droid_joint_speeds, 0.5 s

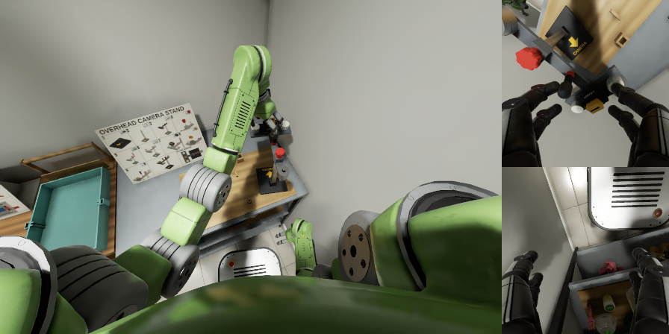R joints 21 -20 -5 83 161 69 50, 216 -250 647, 0 0 -100, 0 100 0, 126, tips 18 -74 147, 18 74 147, -18 74 147, -18 -74 147. L joints -32 22 65 41 127 147 22, 550 -121 1207, 18 -22 -96, 70 71 -3, 69, tips 19 43 147, 18 -43 147, -18 -43 146, -18 43 146. Torso joints 830. Base. Head -7 59. Camera 100 -11 1661, 51 -6 -86, -13 -99 0

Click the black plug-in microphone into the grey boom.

[0.00, 0.01, -0.01, 0.00, 0.00, 0.00, 0.00, 0.00, 0.000, 0.000, 0.000, 0.000, 0.000, 0.000, 0.000, 0.000, 0.000, 0.000, 0.000, 0.000, 0.35, -0.52, 0.59, -0.07, 0.01, 0.11, -0.38, 0.45, 0.000, 0.000, 0.000, 0.000, 0.000, 0.000, 0.000, 0.000, 0.000, 0.000, 0.000, 0.000, 0.001, 0.000, 0.000, 0.000, 0.00, 0.00]
